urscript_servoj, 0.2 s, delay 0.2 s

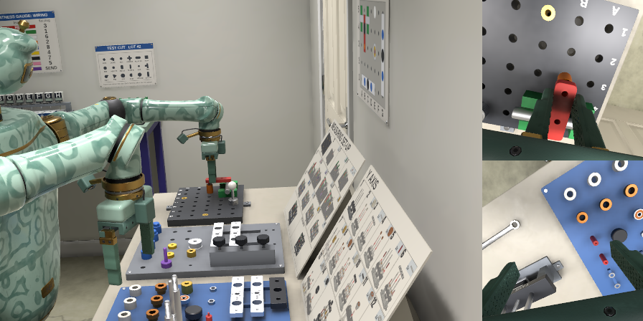R joints 124 53 -100 114 144 -114 107, 447 -239 167, -1 0 -100, 17 99 0, 110. L joints 107 85 -100 81 125 -106 36, 425 598 53, -1 0 -100, -11 99 0, 23. Torso joints 271. Base. Camera 785 -1147 599, -15 95 -27, 99 14 -6
servoj([2.1600, 0.9259, -1.7401, 1.9841, 2.5155, -1.9821, 1.8700]) # right
rq_move(0) # right
servoj([1.8739, 1.4829, -1.7458, 1.4182, 2.1765, -1.8486, 0.6327]) # left
rq_move(202) # left
set_torso([0.271])
set_base([0.000, 0.000, 0.0000])

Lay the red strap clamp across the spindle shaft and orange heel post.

servoj([1.8702, 1.4870, -1.7459, 1.4202, 2.1734, -1.8420, 0.6273]) # left
rq_move(254) # left
